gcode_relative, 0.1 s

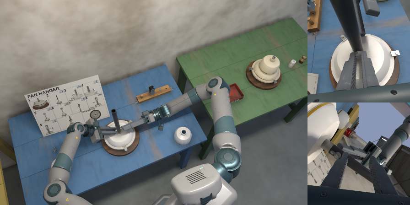R 607 -96 175, 31 95 0, -47 15 87, 48. L 650 -47 133, -22 -67 -70, -94 34 -3, 12. Base. Camera 36 244 1655, 34 -34 -88, -68 -73 2

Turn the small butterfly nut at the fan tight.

T1 G91 G1 X-1.2 Y-7.0 Z-2.8 A-0.2 B-1.7 C-0.3 S47.6
T2 G91 G1 X0.0 Y0.0 Z0.0 A0.0 B0.0 C0.0 S0.0
